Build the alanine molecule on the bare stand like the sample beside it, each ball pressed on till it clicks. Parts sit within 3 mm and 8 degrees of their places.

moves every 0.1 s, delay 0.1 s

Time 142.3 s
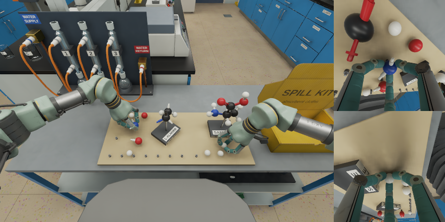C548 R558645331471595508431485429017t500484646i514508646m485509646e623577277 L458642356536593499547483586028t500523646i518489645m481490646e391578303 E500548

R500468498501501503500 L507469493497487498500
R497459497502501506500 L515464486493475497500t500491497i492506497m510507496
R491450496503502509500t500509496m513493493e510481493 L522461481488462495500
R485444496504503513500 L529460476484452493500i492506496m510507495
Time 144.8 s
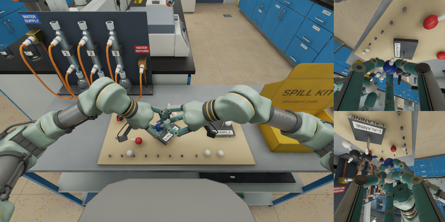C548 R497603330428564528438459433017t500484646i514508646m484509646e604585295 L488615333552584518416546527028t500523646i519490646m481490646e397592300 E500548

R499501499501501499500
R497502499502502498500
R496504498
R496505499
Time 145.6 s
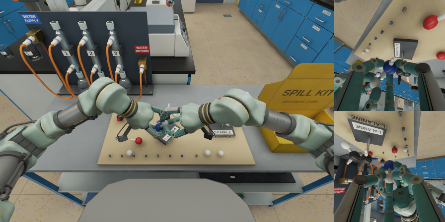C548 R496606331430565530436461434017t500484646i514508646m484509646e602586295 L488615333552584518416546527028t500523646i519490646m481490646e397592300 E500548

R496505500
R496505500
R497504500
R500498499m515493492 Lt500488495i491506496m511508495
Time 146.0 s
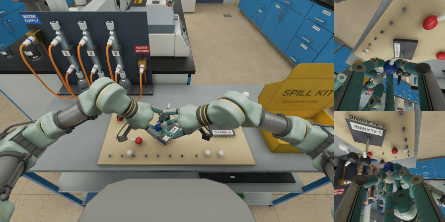C548 R494608331430565530436461433017t500484646i514508646m484509646e601588295 L488616333551584517415546526028t500524646i519491646m481491646e397592300 E500548

Rt500510495i486494493m516492492 Lt500486494i490506495m511507494
hold
Lm511508494
hold
R500499499
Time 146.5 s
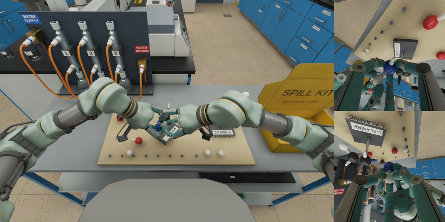C548 R495608331430565530436461434017t500484646i514509646m485509646e601588296 L488615333552584518416546527028t500524646i519491645m481491646e397592300 E500548

Rt500508496i487495494m514493493 Lt500484493i487508493m514510492
Lt500476488i477514486m524516484
Lt500473485i474516482m528518480
Li474516482
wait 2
R499501499t500510495i484493492m517491491
R498503499t500517491i477488485m524487484
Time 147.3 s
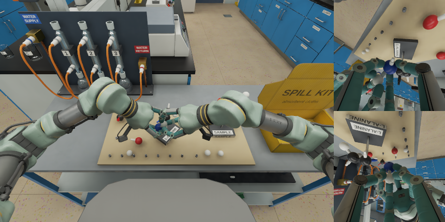C548 R495608331430565530436461434017t500484646i514509646m485509646e601588295 L488615333552584518416546527026t500523645i518491645m482491646e397592300 E500548

R496505500t500518490i475487483m526486482 Lt500472484i473517480m529519478
R495506501t500521488i472485480m530484479 Lt500469482i469519476m533521474
R495508501500500499500t499523486i469484477m532482475 Lt500466478i466521471m536522469
R494509501t499525484i467482473m535481471 Lt500464477i465521470m537523467
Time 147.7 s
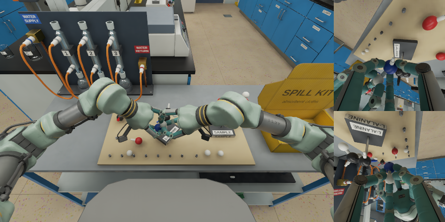C548 R494609331430564530436461433016t500485645i513509646m485509646e601589295 L487616333551584517415546526026t500523646i517491645m482491646e397592299 E500548

R494509500 Lt500464476m537522467
R494509500t499524485i467482474m534481472 Lt500464477
R495508500
hold
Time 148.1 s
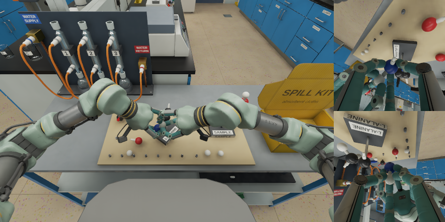C548 R493610332430565530436462433015t500486644i513509645m485510645e600589296 L487617333551584517415546526025t500525646i517493645m482493645e396593299 E500548

Lt500464478i464519468m539519466
hold
hold
R496507499500500501500
R496509499501501502500
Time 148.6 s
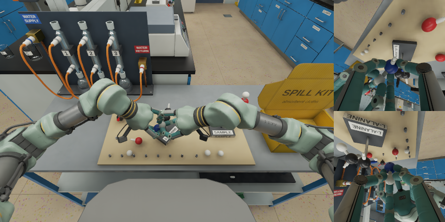C548 R493610332430564530436462433015t500486644i512509645m484510645e600590296 L487617333551584517415546526025t500525646i517493644m482493645e396593299 E500548

R495510499502501504500t500524485i468480474m534480474
R495510500503501504500
R495510500
L503491498
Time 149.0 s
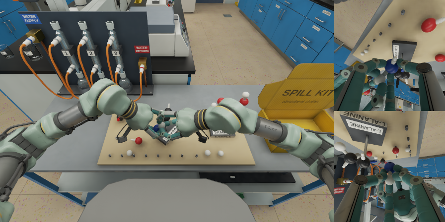C548 R493611332427560533437461432015t500487644i512509645m484509646e600593293 L487617333551585517415546525025t500526646i517494644m483494645e396593299 E500548

hold
hold
hold
R498503499
R500500498
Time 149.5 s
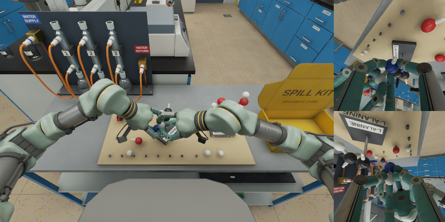C548 R492611332427559534438461432015t500487644i512509645m483509646e600594292 L487617333551585517415546525025t500527646i516494644m483494645e396593299 E500548

R503495497
R504492496
R505491496
R505490496
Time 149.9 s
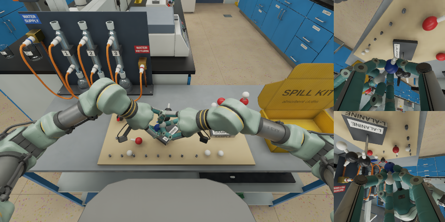C548 R494609331427560533437461432015t500486644i512509645m484509646e601593292 L488616333551584517415546526025t500525646i517493644m484493645e397592299 E500548

hold
R502494498t500519489i473482479m529483480 Lt500465479i463520467m537522465
Rm528483481
Rt500522487i469481475m531482477
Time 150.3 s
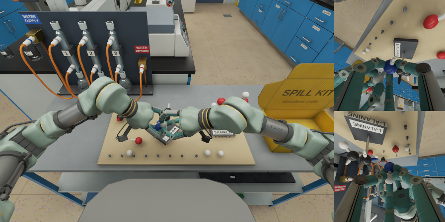C548 R495608331427560533437461433016t500486644i513509646m484509646e602591292 L488615333552584518416547527025t500523645i517491644m484491645e397592300 E500548

Rt500525484i467480471m534480473
hold
R500499499
hold
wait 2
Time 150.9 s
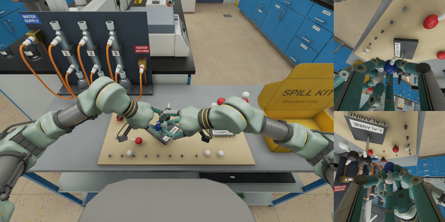C548 R495608331427560533437461433015t500486644i513509646m484509646e602592292 L488615333552584518416547527025t500523645i517491644m484491645e397592300 E500548

hold
Rt500518490i475485482m525485484
Rt500505498i492495496m508495497
Rt500499500i501500500m499500500
Rt500498500i502501500m499501500 Lt500467480i463521466m537523464
Rt500497499i502501499m498501499 Lt500469482i465520469m535522468
Rt500496499i504502499m497502499 Lt500474487i470516477m530519476
Rt500495501i505502500m497502500 Lt500476488i472515479m528518478
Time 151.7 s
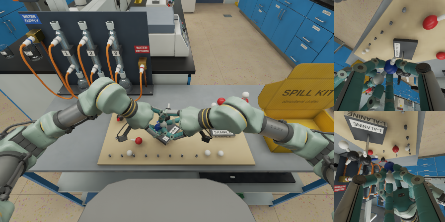C548 R495608331427560533437461433021t500483645i516511646m482510647e602591292 L488615333552584518415546526025t500524646i517492644m484491645e397592300 E500548

Rt500495502
R501498498 L499498499501501500500
R504494497t500498501i502500500 L494497500504507502500
R509490494 L487496501509515504500
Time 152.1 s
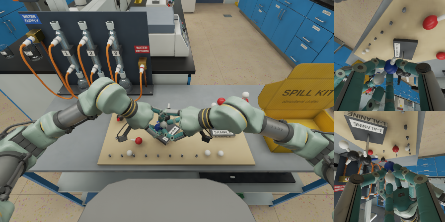C548 R495608331427560533437461433031t500477646i520512646m479512646e603591292 L488615333552584518416546527025t500524646i517492644m483491645e396592299 E500548

R518483492499500499500t500499500 L477495503516527507500
R524479490497500498500t500496500i503501500m497502500 L468494504521538509500
R526479490492499493500 L461492506526547511500
R520485489486498488500t500498500m498501500 L458492506528551511500t500472485i468517475m532519473
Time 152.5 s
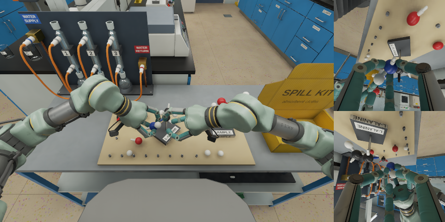C548 R500604329428561533437461433033t500475646i522512646m479512647e607588291 L481614334551585517423535554025t500524646i517492644m483491645e390587298 E500548

R504496490483497482500 L457492507529553511500t500469482i465519470m535521468
R484510490483497479500 L458493507530554511500t500466480i463520466m538523464
R463524491487498479500 L460493507530555511500
R450533492491499481500 L463494507530555510500
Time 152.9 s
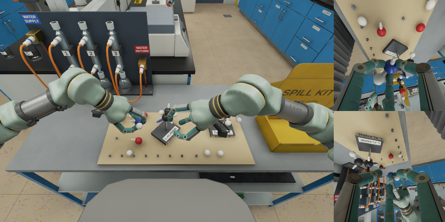C548 R503602325439577519432461438038t500473646i524513646m477513647e604577299 L467612336549586515467502594025t500524646i517492644m484491645e378576294 E500548

R443538493495500484500e426500539 L467495507530555510500
R441539494497500486500 L471496506530555510500
R441540495499501487500 L475497506531555510500
R441539495500501488500 L478499506531554509500
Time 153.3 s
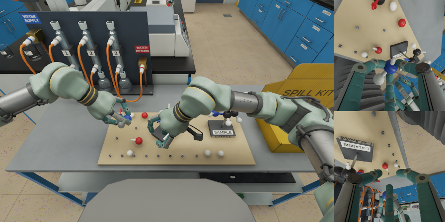C548 R486615323455589511425470441038t500473646i524513646m477513647e581576312 L456611339549586513531469590025t500524646i517492644m484491645e372569288 E500548

R443538496501501489500 L481501507531554509500
R447534497502501490500 L484502507531554509500
R458528498501501492500 L488502507532554509500
R471519498501501494500 L491504506532554509500
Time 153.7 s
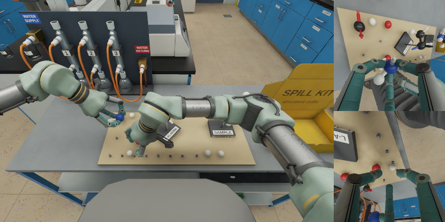C548 R465630322470595512421482442038t500473646i524513646m477513647e551579317 L448612342549586514581450531025t500524646i517492644m484491645e369565285 E500548

R485510498 L495504507532554509500
L497505506532553509500
L498505507532551509500
L499506505530547508500
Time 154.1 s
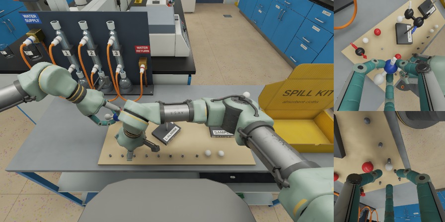C548 R460634322474596512420485442038t500473646i524513646m477513647e545580317 L446614345549586515582460460025t500524646i517492644m484491645e368564285 E500548

L499505504524538506500
L500503503517527505500
L500501501510515503500
Lt500472485i467517474m532520472
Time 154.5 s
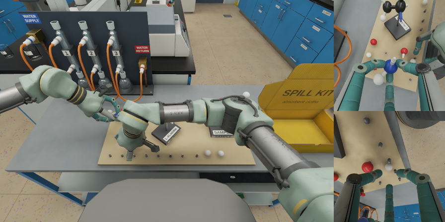C548 R459634322473596512420485442038t500473646i524513646m477513647e545580317 L445616346551585517561479424025t500524646i517492644m484491645e368564285 E500548

Lt500476489i472515480m528518478
L501498499500501500500
Li472515479
hold
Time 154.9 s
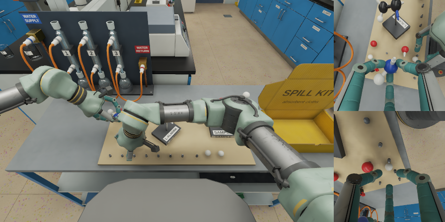C548 R459634322473596512420485442038t500473646i524513646m477513647e545580317 L445616347551584518556483419025t500525646i517492644m483492645e368564285 E500548

hold
hold
L502499498
R502499499 L503499498
hold
